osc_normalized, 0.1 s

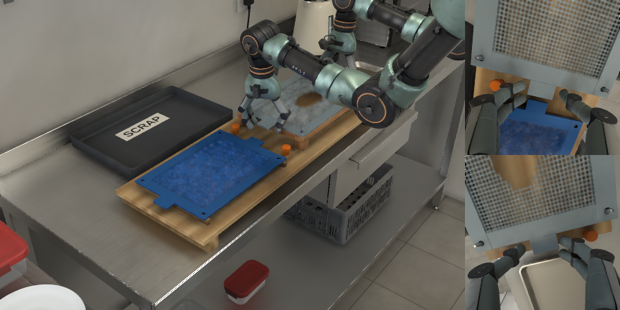R 541 -161 990, 0 11 -99, 98 -20 -2, 52, tips 0 -35 145, 12 34 147, -12 33 146. L 542 169 993, 0 -11 -99, -98 -21 2, 52, tips 0 35 145, 12 -34 147, -12 -34 146. Base. Camera -194 1153 1715, 54 -63 -55, -76 -65 -1

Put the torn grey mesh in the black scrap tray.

[-0.008, 0.003, 0.006, 0.000, 0.000, 0.000, 0.17, 0.000, 0.000, 0.000, 0.000, 0.000, 0.000, 0.000, 0.000, 0.000, -0.008, -0.001, 0.003, 0.000, 0.000, 0.000, 0.17, 0.000, 0.000, 0.000, 0.000, 0.000, 0.000, 0.000, 0.000, 0.000, 0.000, 0.000, 0.000]
